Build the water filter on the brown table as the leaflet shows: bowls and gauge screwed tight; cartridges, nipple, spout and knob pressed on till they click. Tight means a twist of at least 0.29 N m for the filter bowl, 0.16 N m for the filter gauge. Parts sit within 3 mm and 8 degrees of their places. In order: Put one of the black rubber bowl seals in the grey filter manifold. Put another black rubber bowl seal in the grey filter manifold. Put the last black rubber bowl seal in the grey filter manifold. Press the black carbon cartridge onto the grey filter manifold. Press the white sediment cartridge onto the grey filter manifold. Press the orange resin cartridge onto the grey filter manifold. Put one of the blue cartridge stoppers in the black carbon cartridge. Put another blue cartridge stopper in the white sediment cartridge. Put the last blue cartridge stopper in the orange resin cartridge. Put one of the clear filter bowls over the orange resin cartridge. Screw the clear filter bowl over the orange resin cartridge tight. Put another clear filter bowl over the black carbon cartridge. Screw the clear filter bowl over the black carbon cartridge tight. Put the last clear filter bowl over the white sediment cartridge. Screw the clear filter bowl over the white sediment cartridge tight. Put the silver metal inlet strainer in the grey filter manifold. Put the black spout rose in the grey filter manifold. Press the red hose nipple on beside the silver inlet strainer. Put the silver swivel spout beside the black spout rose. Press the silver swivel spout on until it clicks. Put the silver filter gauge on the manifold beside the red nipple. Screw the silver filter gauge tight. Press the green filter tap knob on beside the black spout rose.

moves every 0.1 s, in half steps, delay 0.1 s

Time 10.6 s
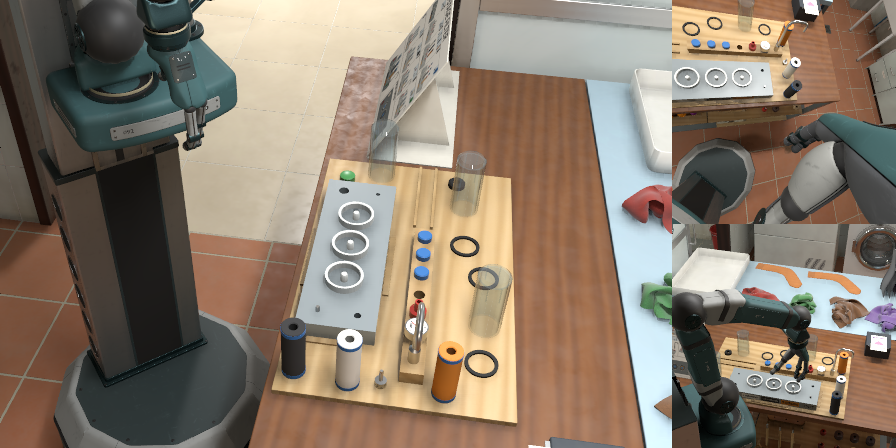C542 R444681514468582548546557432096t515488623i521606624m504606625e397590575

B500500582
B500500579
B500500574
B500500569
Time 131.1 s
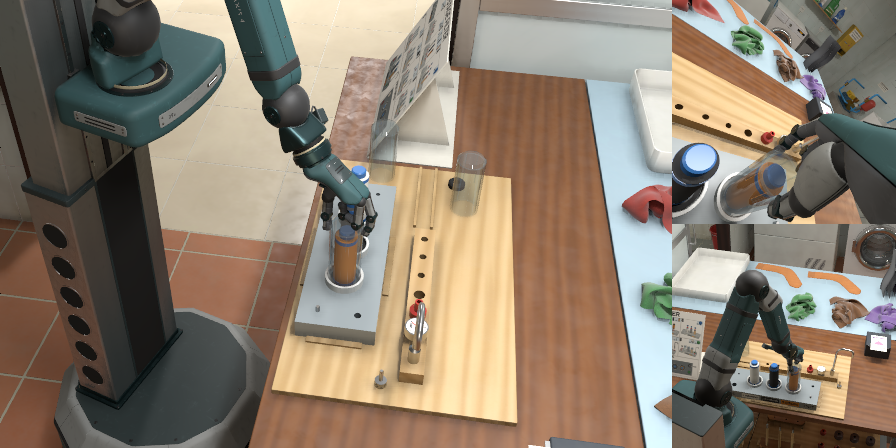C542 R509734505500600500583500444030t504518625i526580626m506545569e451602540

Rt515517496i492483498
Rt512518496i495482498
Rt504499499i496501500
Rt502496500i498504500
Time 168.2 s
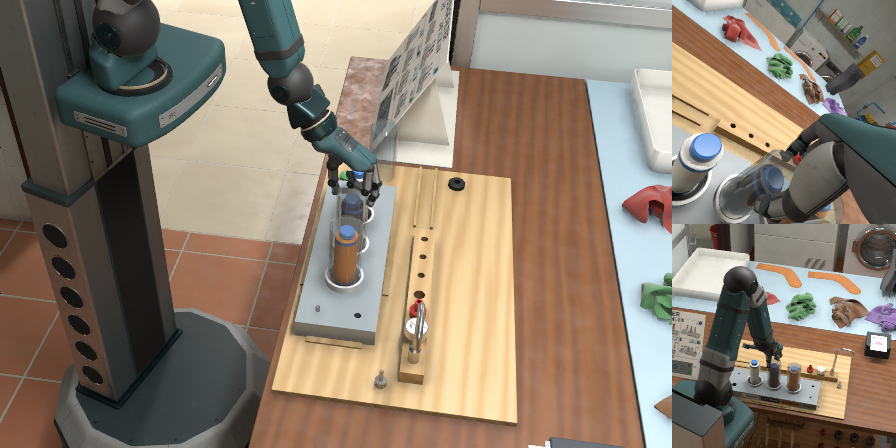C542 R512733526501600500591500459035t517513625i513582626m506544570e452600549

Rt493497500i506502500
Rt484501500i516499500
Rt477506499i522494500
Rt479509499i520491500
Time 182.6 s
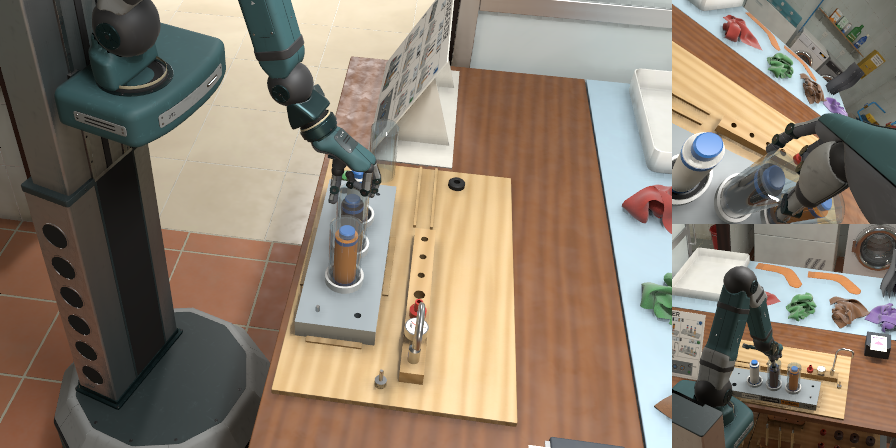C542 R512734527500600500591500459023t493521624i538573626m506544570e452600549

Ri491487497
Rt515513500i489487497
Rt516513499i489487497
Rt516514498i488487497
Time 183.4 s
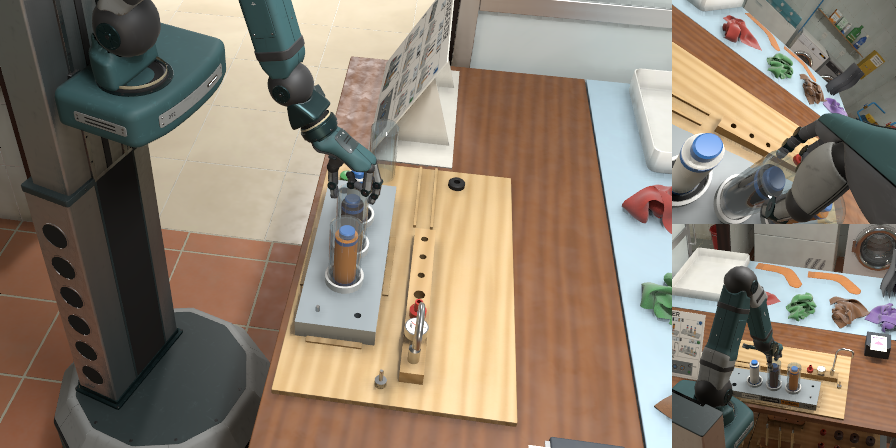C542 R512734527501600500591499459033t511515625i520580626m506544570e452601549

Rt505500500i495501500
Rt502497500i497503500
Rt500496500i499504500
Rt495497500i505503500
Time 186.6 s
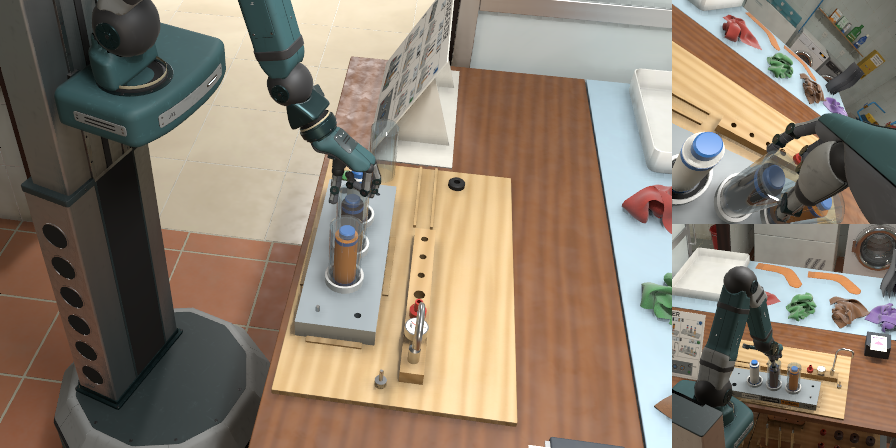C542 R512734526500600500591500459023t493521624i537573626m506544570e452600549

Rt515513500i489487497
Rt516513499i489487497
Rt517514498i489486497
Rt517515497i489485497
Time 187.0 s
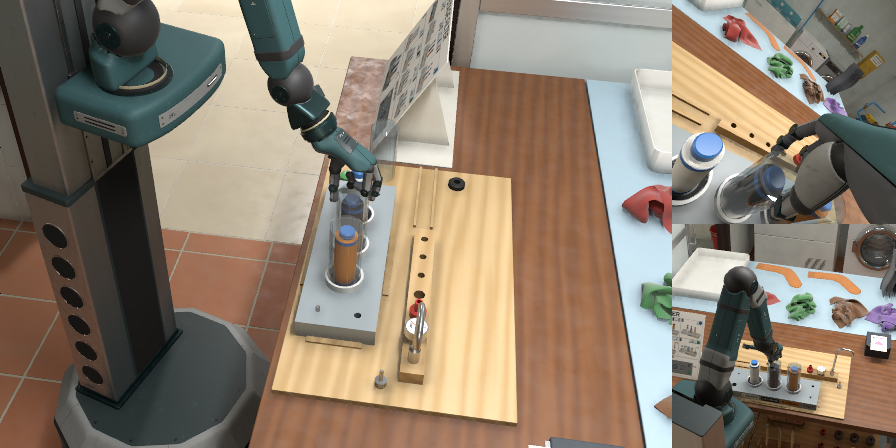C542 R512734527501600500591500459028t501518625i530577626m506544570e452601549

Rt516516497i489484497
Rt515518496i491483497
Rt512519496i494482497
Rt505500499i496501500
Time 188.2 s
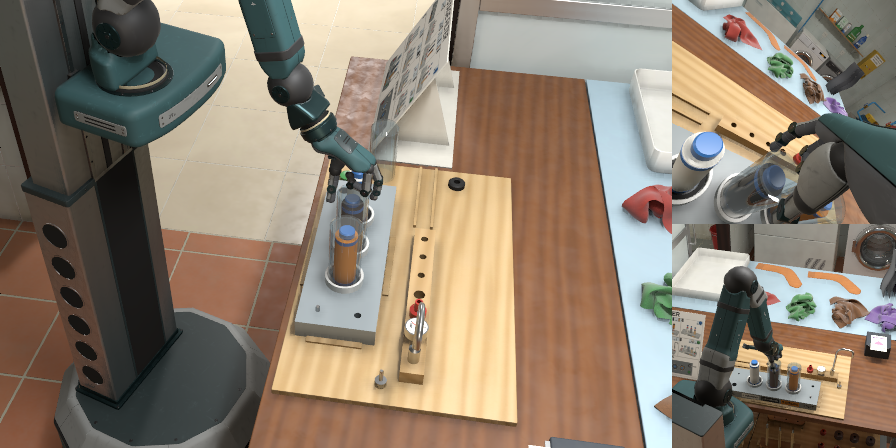C542 R512734526500600500591500459030t493516624i537578626m506544570e452601549

Rt510519501i491483498
Rt514514501i490485497
Rt514513501
Rt515512500i490486497
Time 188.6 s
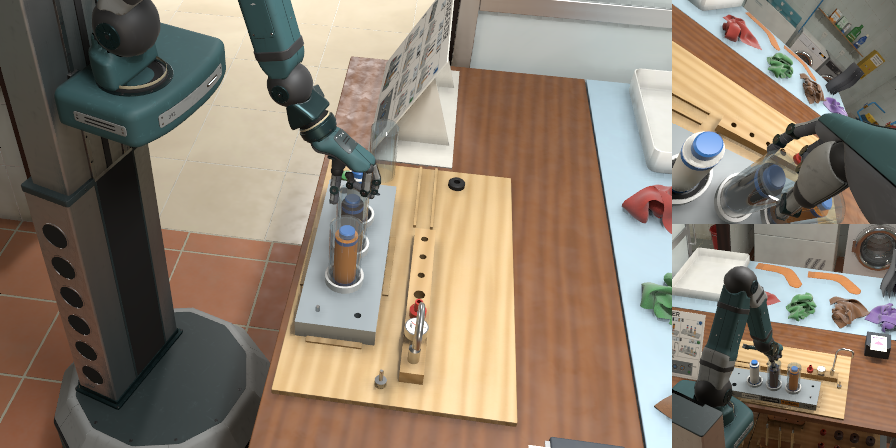C542 R512734526501600500591500459024t495521625i536574626m506544570e452601549

Rt516513499i490486497
R500500500t516513498i488486496
Rt517514497i488486496
Rt517516497i488485497
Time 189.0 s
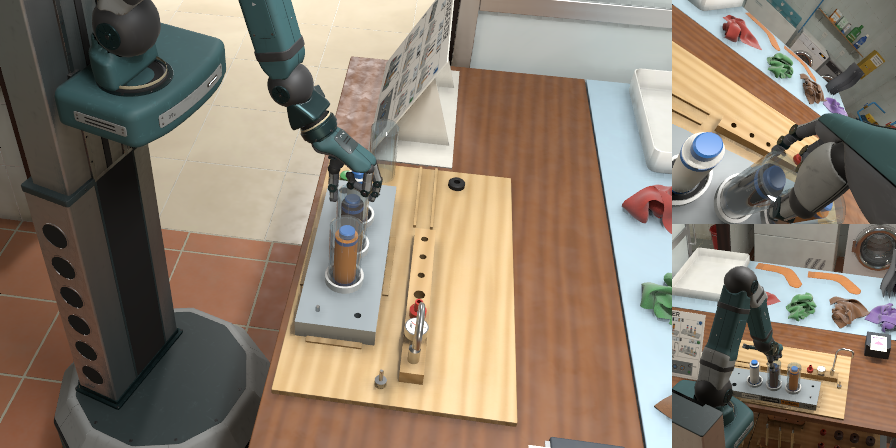C542 R512734526500600500591500459029t502517625i528578626m506544570e452601549

Rt516518497i490483497
Rt513519497i493482498
Rt505500499i494500500
Rt502497499i497502500
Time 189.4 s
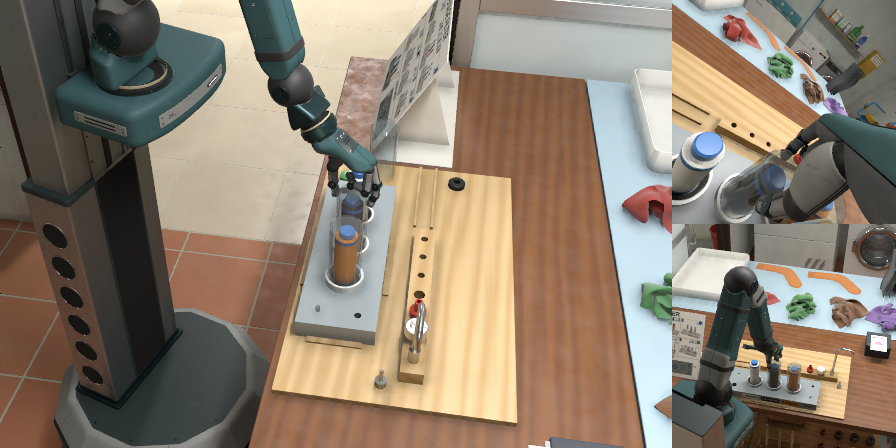C542 R512734526500600500591500459033t517515625i514581626m506544570e452601549

Rt501495500i499504500
Rt497497500i504503500
Rt487499500i512500500
Rt478505500i520495500
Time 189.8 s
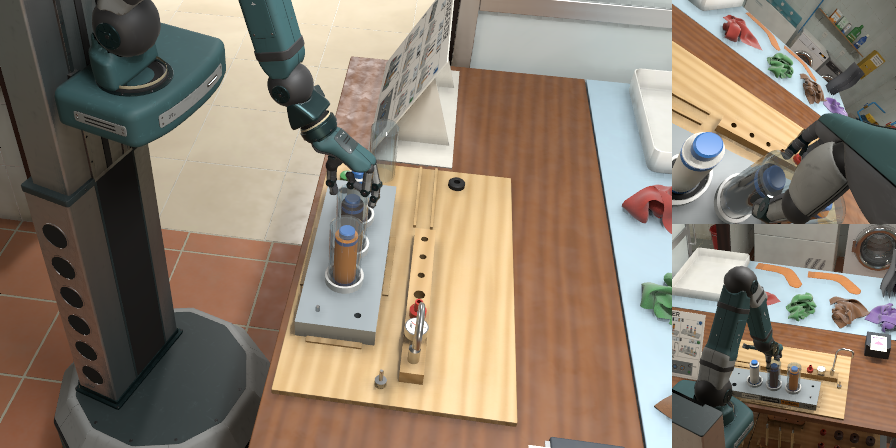C542 R512734526500600500591500459040t516510625i515585626m506544570e452601549

Rt478509499i522491500
Rt485510499i514491500
Rt498513500i503488499
Rt508517501i494484498
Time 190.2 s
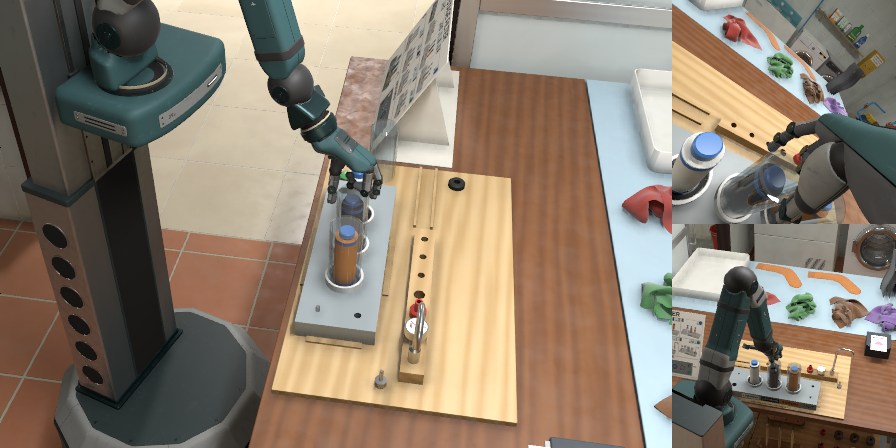C542 R512734526500600500591500459027t492518624i538576626m506544570e452601549

Rt512519501i491483497
Rt515514501i491486497
Ri490486497
Rt516512500i489487497
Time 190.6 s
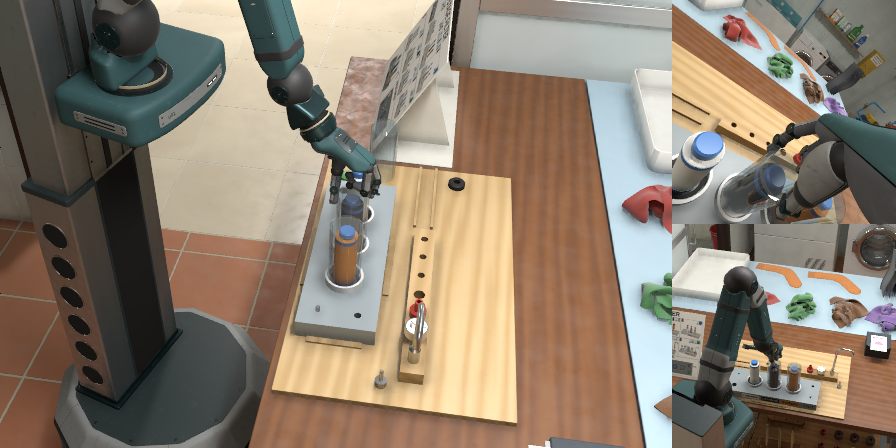C542 R512734526500600500591500459023t495521625i536574626m506544570e452601549

Rt516513499i488487497
Rt517514498i488486497
Rt517516497i488485497
Rt516517496i489484497
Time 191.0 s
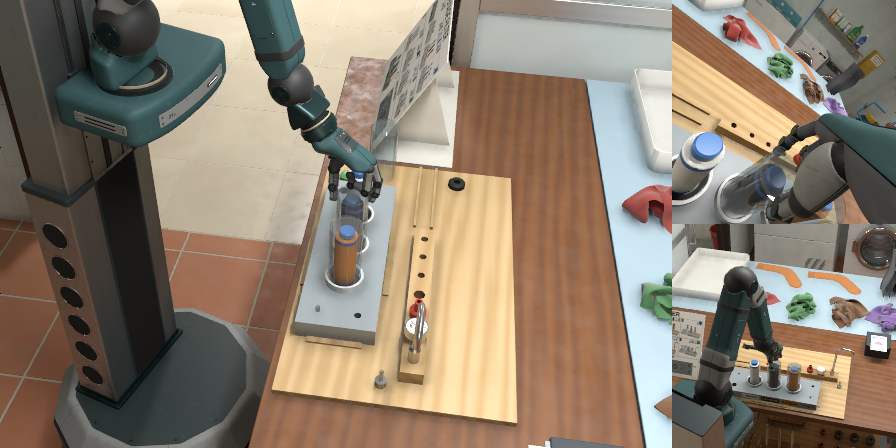C542 R512734527500600500591500459031t505516625i526579626m506544570e452601549

Rt514519496i491483497
Rt511520496
Rt503499499i496501500
Rt501496499i499504500
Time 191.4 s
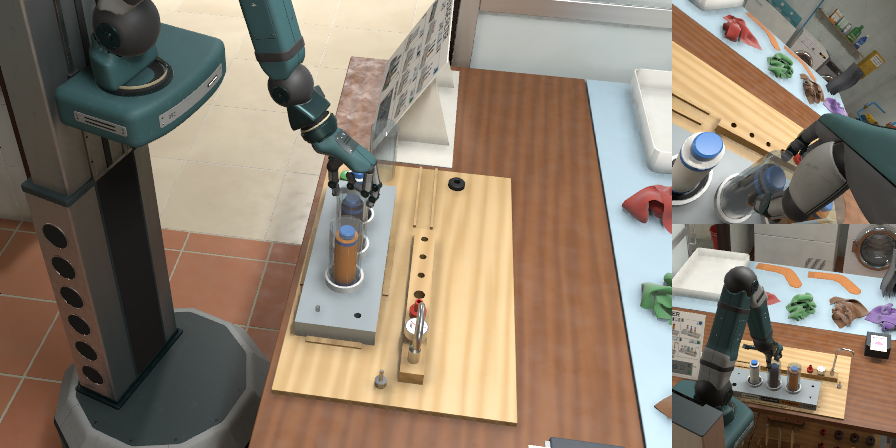C542 R512734526500600500591500459033t518514625i513581625m506544570e452601549

Rt498496499i501504500
Rt491498500i509502500
Rt481502500i517498500
Rt476507500i522493500
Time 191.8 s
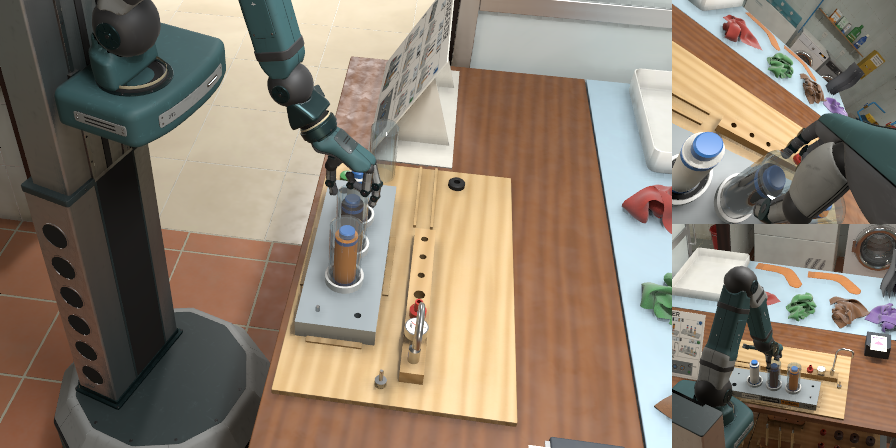C542 R512734526500600500591500459039t513510624i518585626m506544570e452601549

Rt481509499i518491500
Rt493512500i508489500
Rt505516501i497485499
Rt511519501i491482497
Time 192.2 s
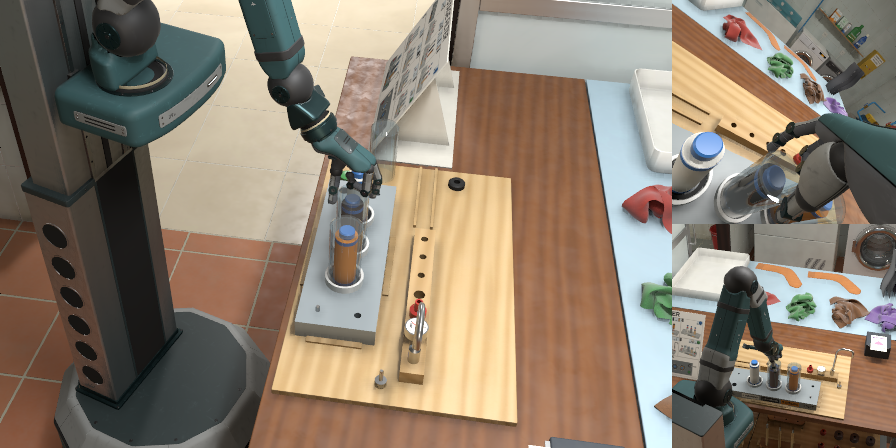C542 R512734526500600500591500459025t492520624i538574626m506544570e452601549

Rt514514501i491486497
Rt514513501i490486497
Rt515513500i489487497
Rt516513499i489487497
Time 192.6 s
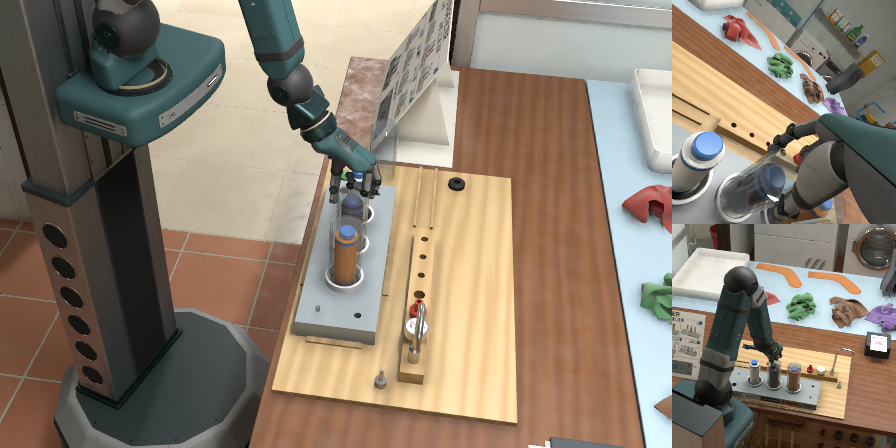C542 R512734526500600500591500459025t497520625i535574626m506544570e452601549

Rt516514498i488487497
Rt516515497i488486497
Rt516517497i489485497
R498500499t514518496i491483497
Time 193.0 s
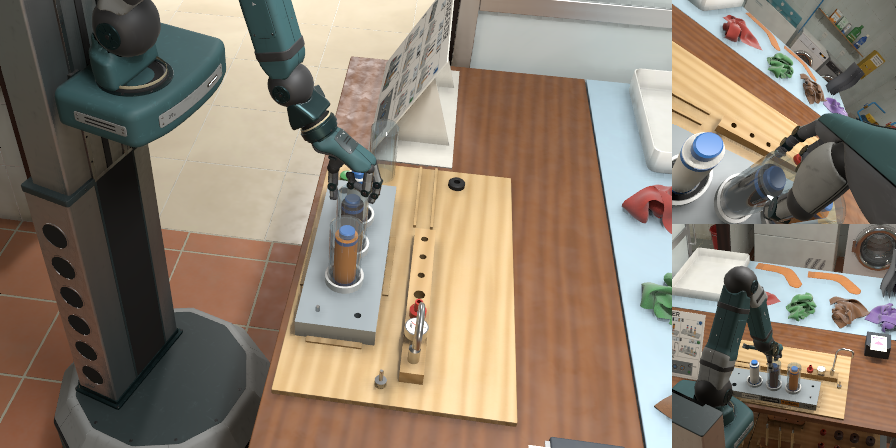C542 R512734527500600500591500459032t508515625i523579626m506544570e452601549

Rt512519496i494482497
Rt505500499i495500500
Rt502497500i498503500
Rt499496500i499504500
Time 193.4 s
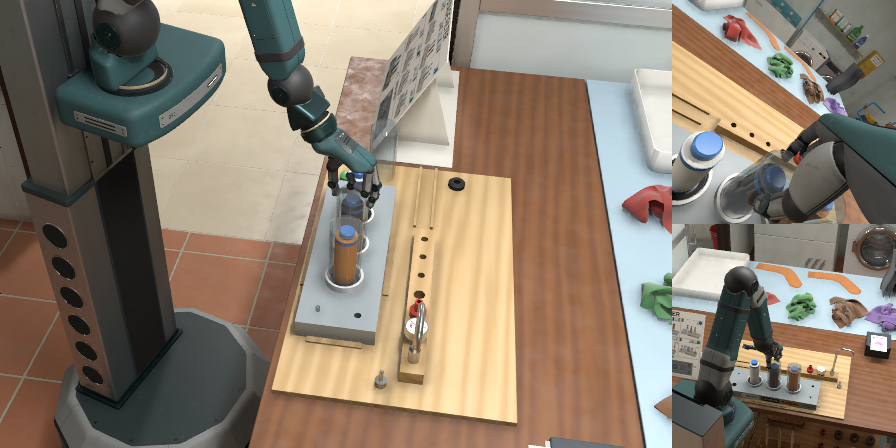C542 R512734526501600500591500459035t518513624i513582626m506544570e452601549

R500500500t495497500i505503500
Rt485500500i514500500
Rt478505500i522495500
Rt478509499i521491500
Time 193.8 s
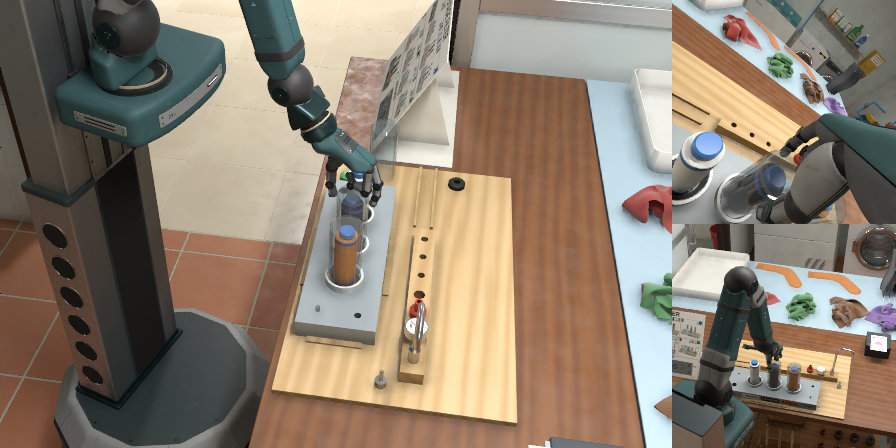C542 R512734526500600500591500459039t508511625i522585626m506544570e452601549

Rt488511499i512490500
Rt500515500i500487499
Rt509518501i492483498
Rt511519500i491483497
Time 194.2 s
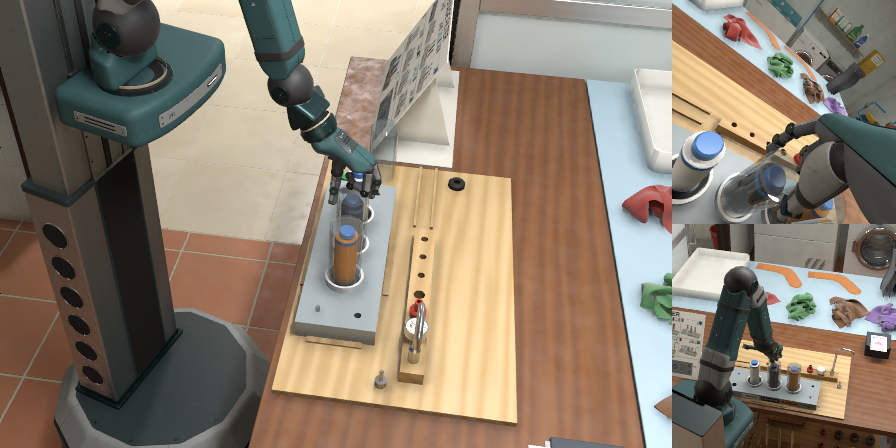C542 R512734527500600500591500459023t493521624i537573626m506544570e452601549

Rt514514501i491486497
Rt515513500i490487497
Rt517512500i489487497
Rt517514498i489487497
Rt517515498i488487497
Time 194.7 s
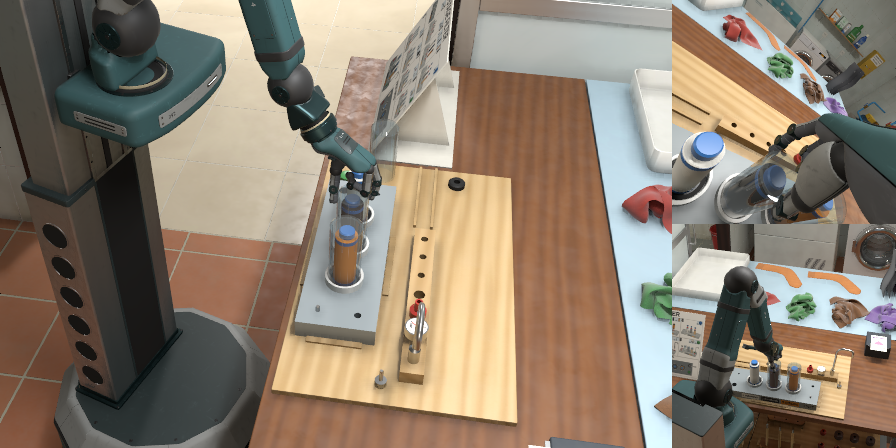C542 R512734527500600500591500459026t498518625i533575626m506544570e452601549

Rt517516497i488486497
Rt516518497i489484497
Rt513519496i492483497
Rt510520496
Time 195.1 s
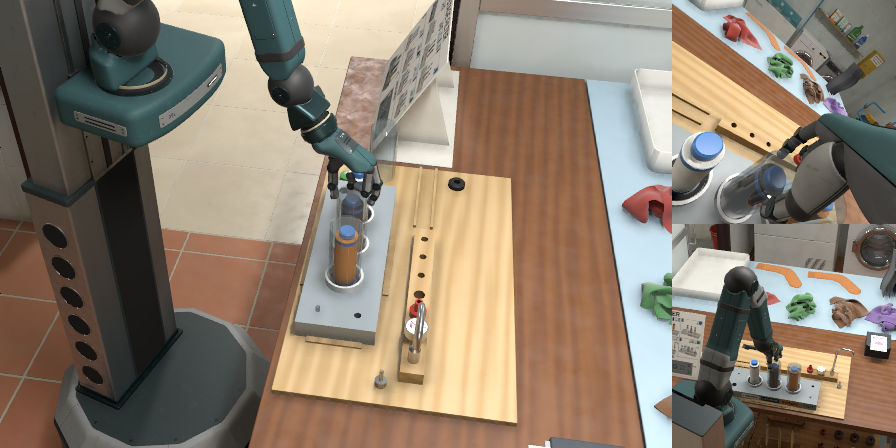C542 R512735526500600500591500459033t511514625i519580626m506544570e453601549

Rt503498499i497502500
Rt500495499i499505500
Rt497496499i502505500
Rt489498500i510502500
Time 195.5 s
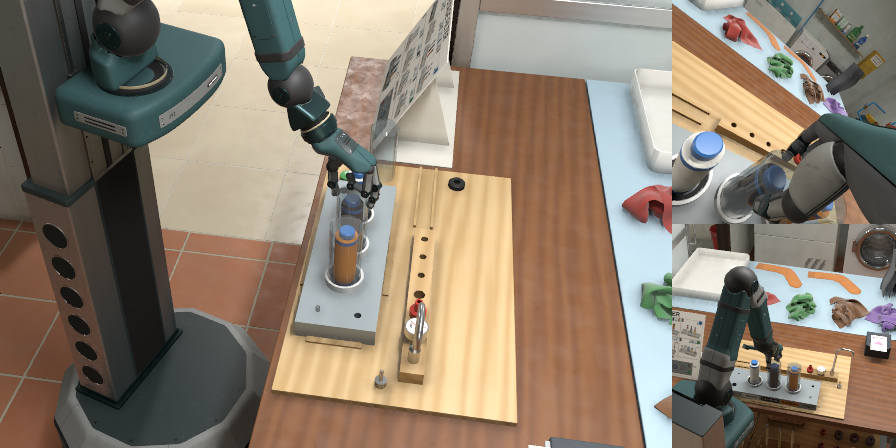C542 R512734526500600500591500459036t518512624i513583626m506544570e453601549

Rt480503500i519497500
Rt477508500i523492500
Rt483510499i516490500
Rt495513500i505488500
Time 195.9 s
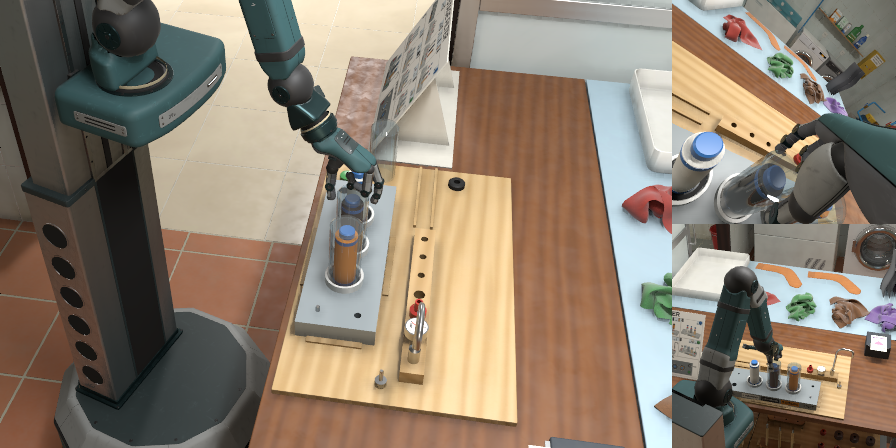C542 R512734526500600500591500459036t499513624i531582626m506544570e452601549

Rt506517501i495484498
Rt511519501i491483497
Rt514514501i491486497
Rt515513501i491487497
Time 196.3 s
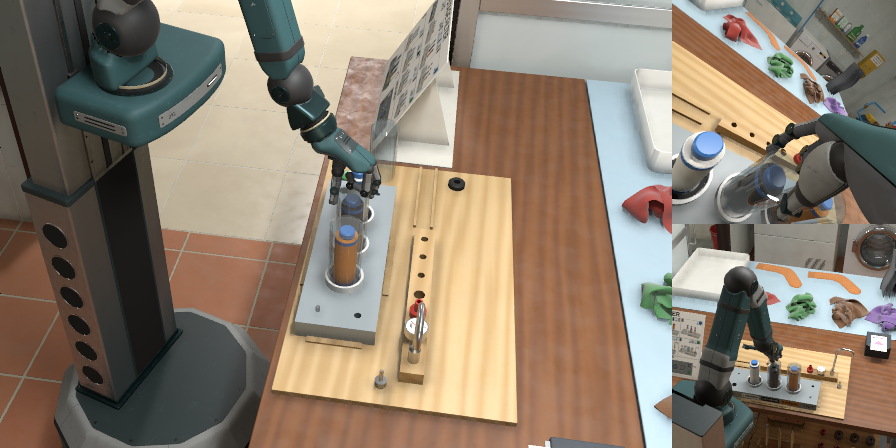C542 R512734527500600500591500459022t493521624i537573626m506544570e452601549

Rt516513500i489487497
Rt516513499i489487497
Rt517514498i488487497
Rt517515497i488486497
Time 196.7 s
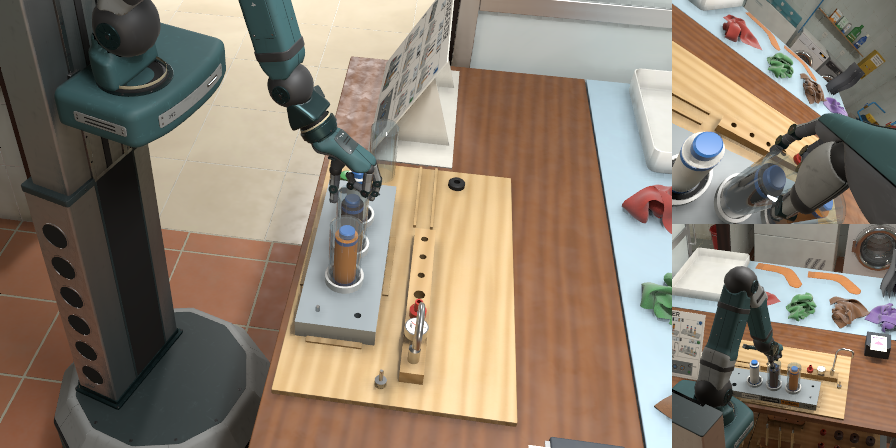C542 R512734526500600500591500459027t499518625i531576626m506544570e452601549

R498500499t517517497i490485497
Rt515518496i492483497
Rt512519496i495482497
Rt504499499i495501500
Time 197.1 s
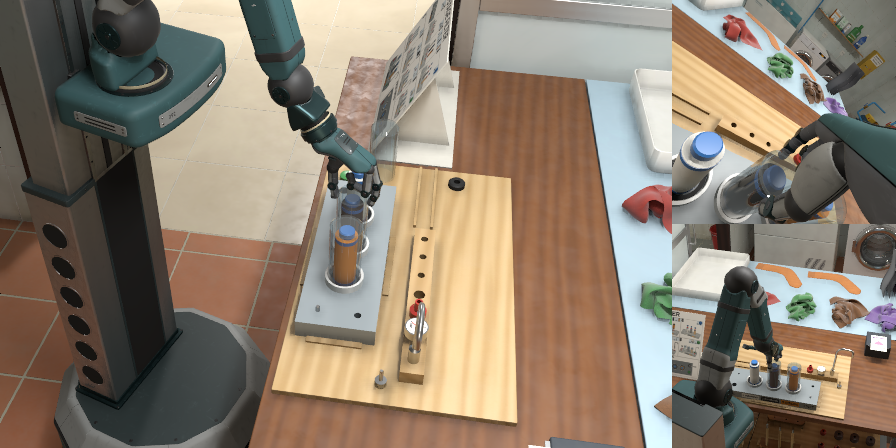C542 R512735526500600500591500459033t515515625i516581626m506544570e453601549

Rt501496500i497504500
Rt500496500i500504500
Rt493497500i506503500
Rt484501500i516499500
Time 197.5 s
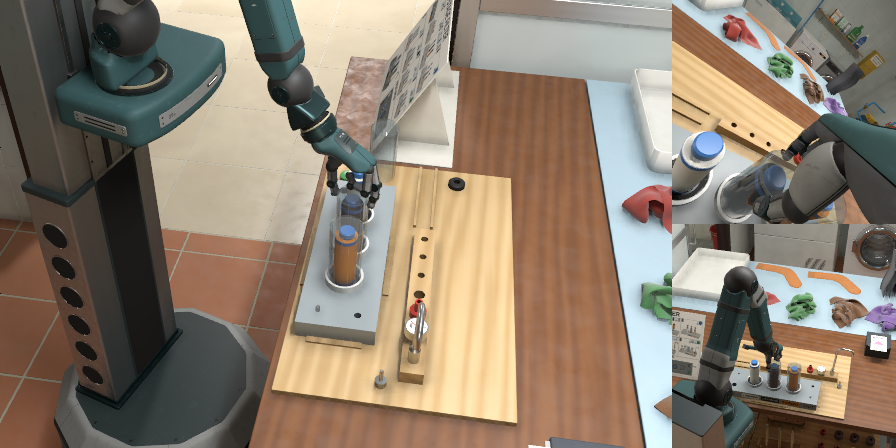C542 R512734527500600500591500459038t518512625i513584626m506544570e452601549

Rt477506500i522494500
Rt479509499i520491500
Rt490511499i510490500
Rt503515500i499486499
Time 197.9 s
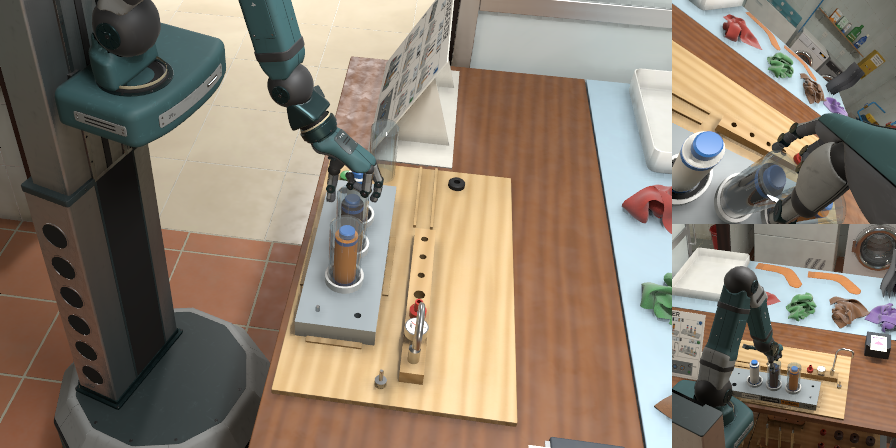C542 R512734526500600500591500459033t495515625i535580626m506544570e452601549

Rt510519501i491482498
Rt514514501i491485497
Rt514513501i491486497
Rt515513500i490487497
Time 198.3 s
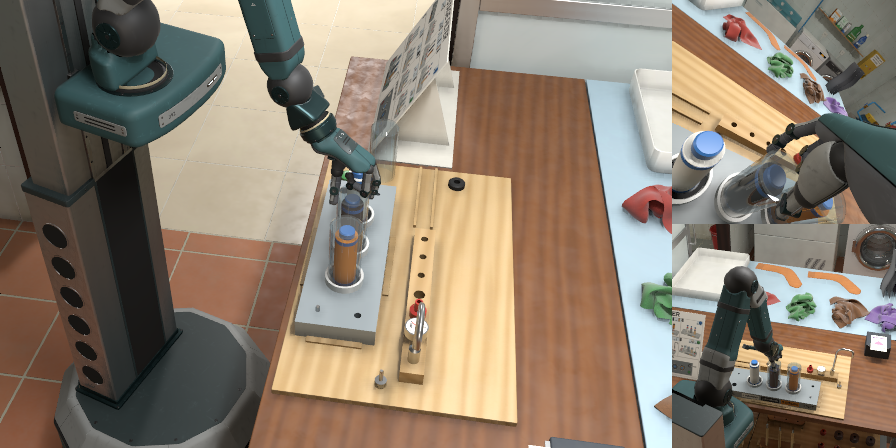C542 R512734527500600500591500459022t494521624i537573626m506544570e452601549

Rt515513499i489487497
Rt516514498i488487497
Rt517515497i488486496
Rt517516497i489485497
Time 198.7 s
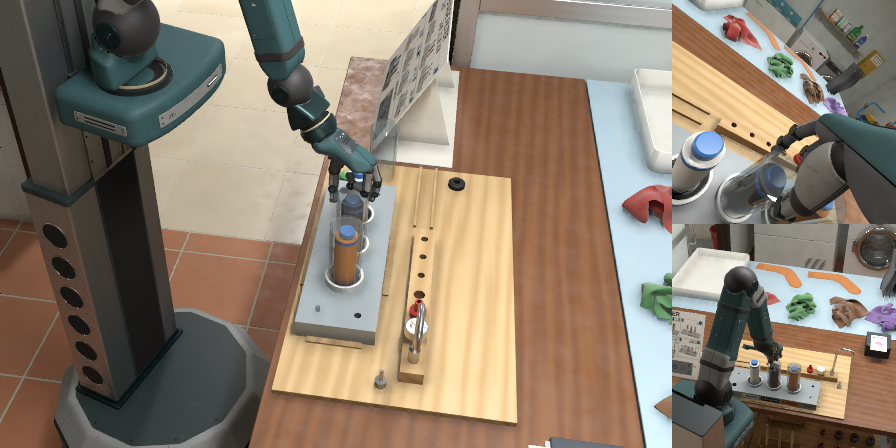C542 R512735527500600500591500459029t503517625i528578626m506544570e453601549

Rt516517496i491483497
Rt513518496i493482497
Rt505500500i494500500
Rt502497500i497502500
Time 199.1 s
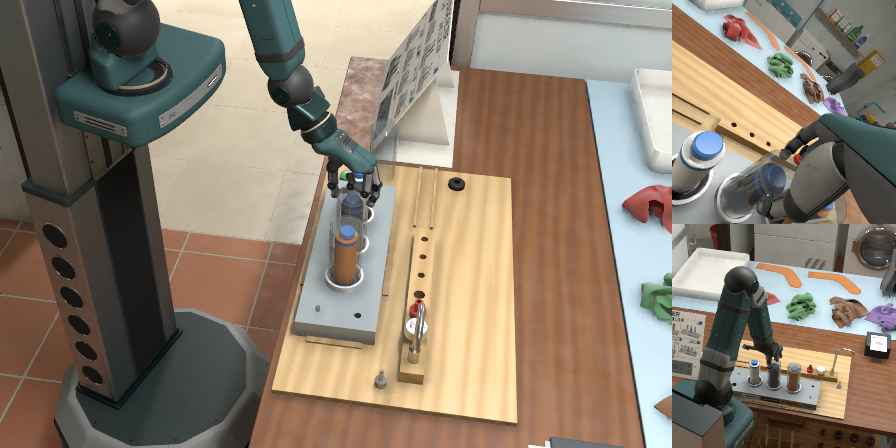C542 R512735526500600500591500459033t516515625i516581626m506544570e453601549

Rt500495500i499504500
Rt497497500i504503500
Rt488499500i513501500
R500502500t479504500i521496500
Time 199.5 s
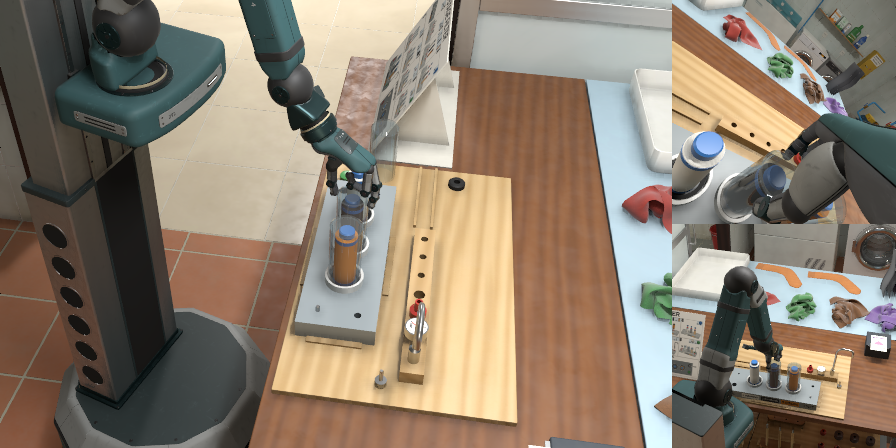C542 R512734526500600500591500459039t517511625i513585626m506544570e452601549

Rt478508499i522492500
Rt485510499i514490500
Rt497514500i502487500
Rt507518501i493483498
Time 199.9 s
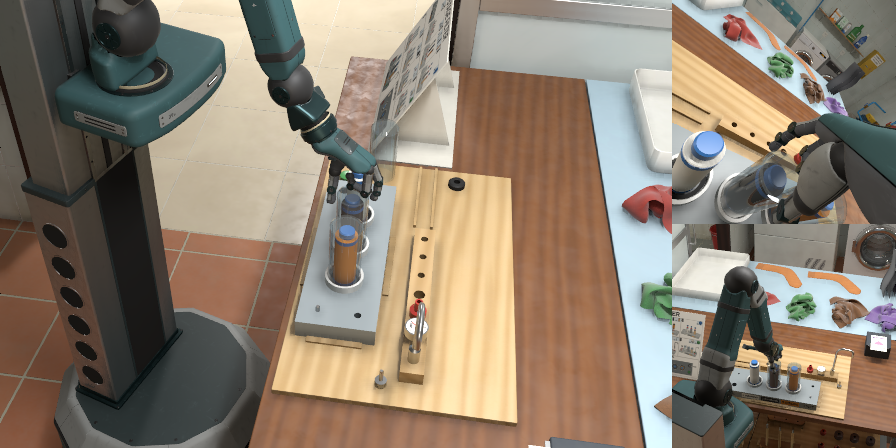C542 R512735526500600500591500459030t493516624i538578626m506544570e453601549

Rt511519501i490483497
Rt514514501i491486497
Rt515513501i490486497
Rt516513500i489487497
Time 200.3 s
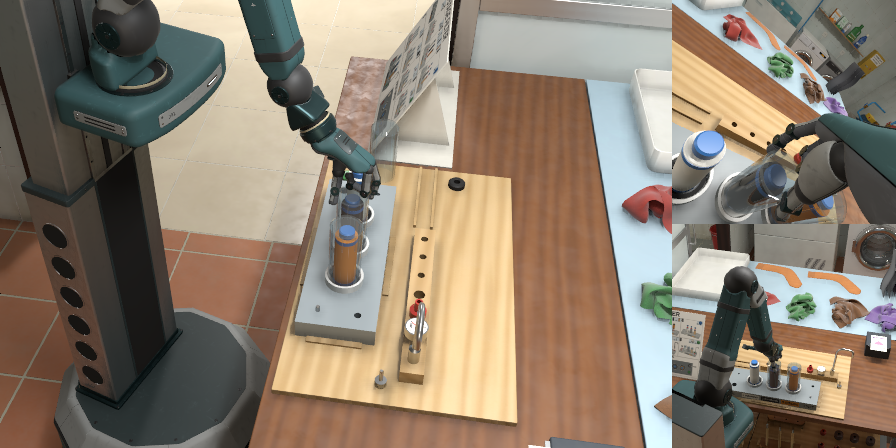C542 R512735527500600500591500459023t494521624i536573626m506544570e453601549

Rt517513498i489487496
Rt517514497i489486496
Rt517515497i489485497
Rt516517496i489484497
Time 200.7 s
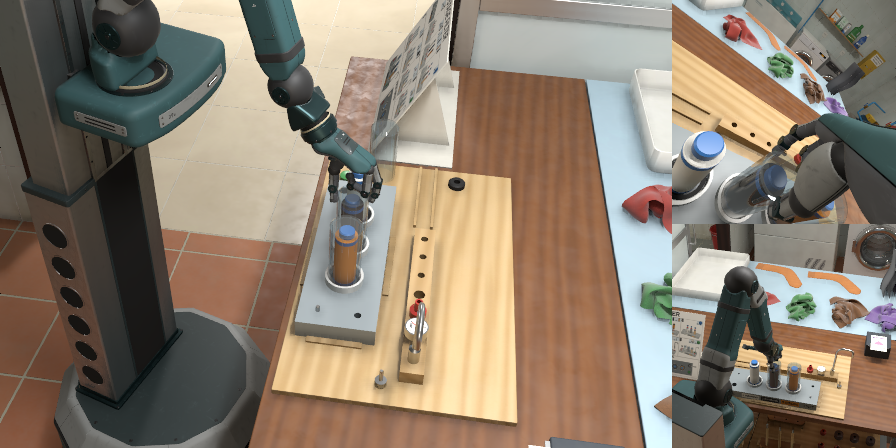C542 R512735527500600500591500459029t503517625i528578626m506544570e453601549

Rt514518496i491483497
Rt511519496
Rt504499500i496501500
Rt501496500i498504500
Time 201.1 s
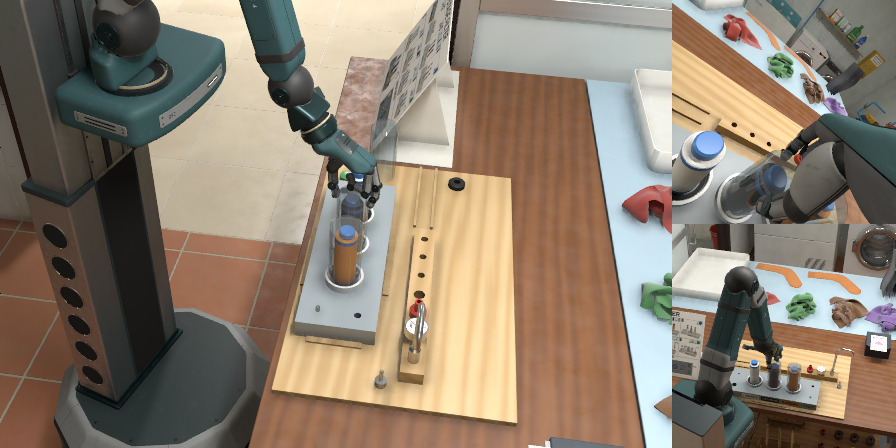C542 R512735526501600500591500459033t516514624i514581625m506544570e453601549

Rt499496500i500504500
Rt492497500i508502500
Rt483502500i518498500
Rt477507499i523493500
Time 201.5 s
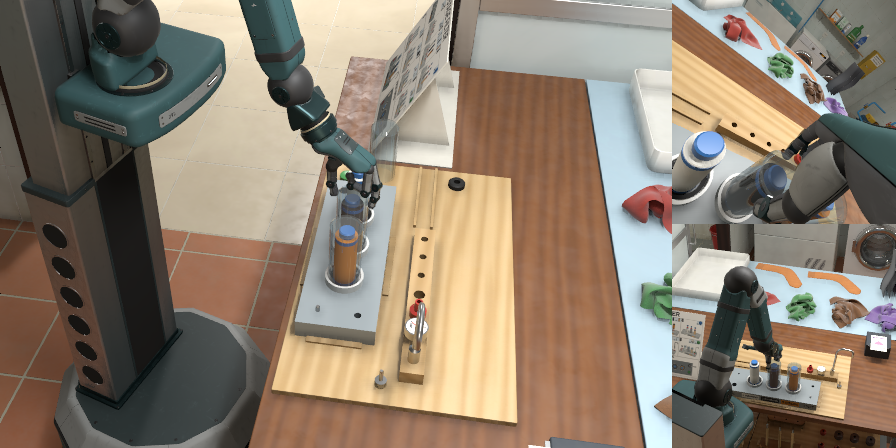C542 R512735527500600500591500459039t515511625i515585625m506544570e453601549

Rt481510499i518491500
Rt492512500i507489500
Rt504516501i496485499
Rt511519501i491483498
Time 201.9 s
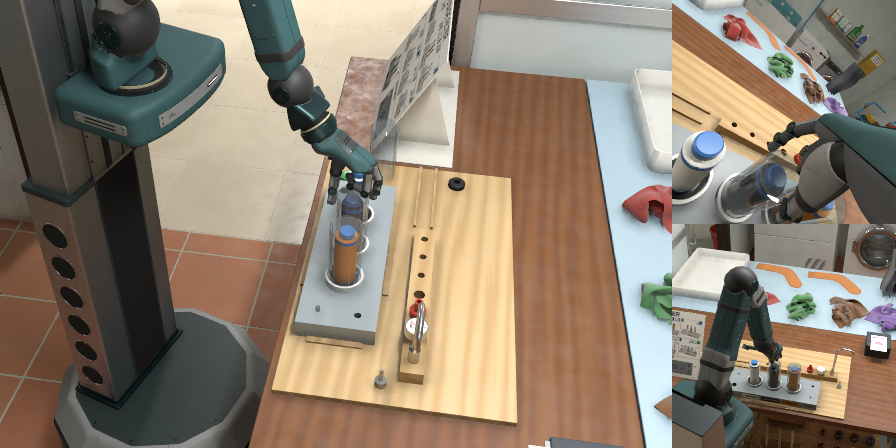C542 R512735527500600500591500459027t492519624i538576626m506544570e453601549

Rt515515501
Rt515514501i491486497
Rt516513500i490486497
Rt516513499i489487497
